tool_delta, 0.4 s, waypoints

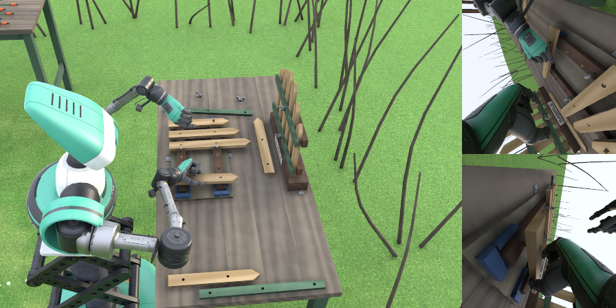R -86 1344 1219, 79 60 11, -12 -1 99, 23, tips 14 20 124, 15 71 126, 6 45 63, -10 43 57, -21 40 54. L -131 1203 1407, 73 57 37, -33 -18 93, 33, tips 15 -14 124, 15 -80 125, 6 -43 74, -10 -40 66, -21 -39 60. Base. Camera 1405, 2 70 71, 100 -2 0

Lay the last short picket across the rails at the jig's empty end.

R512500509500501500485t501516497i502484496m500500500r500499499l501500500 L500500500502500500501t499500500i500500500m500500500r500500500l500500500 B500500500
